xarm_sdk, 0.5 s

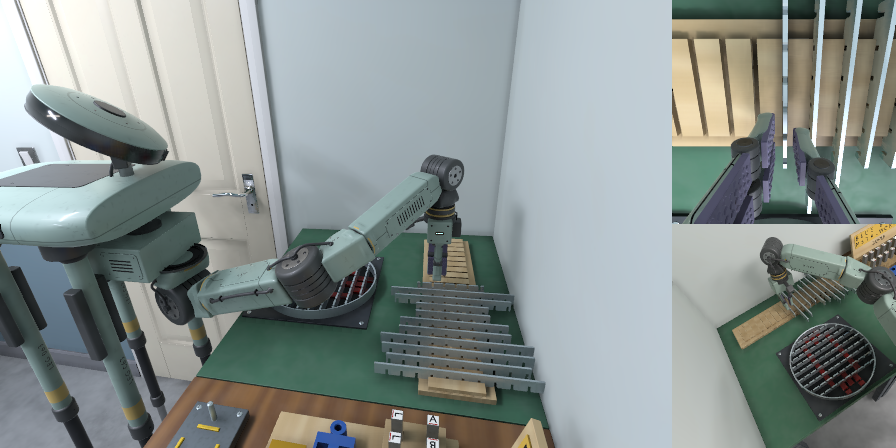R 807 161 950, 0 0 -100, 1 -100 0, 15. Base. Camera 786 -651 1444, -24 88 -41, 97 23 -7
arm.set_servo_cartesian([806.8, 160.9, 950.1, 180.0, 0.1, 0.4])
arm.set_gripper_position(107)
base.move(0.0, 0.0, 0.0)

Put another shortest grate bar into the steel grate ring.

arm.set_servo_cartesian([827.5, 160.8, 943.4, 180.0, 0.2, 0.7])
arm.set_gripper_position(106)
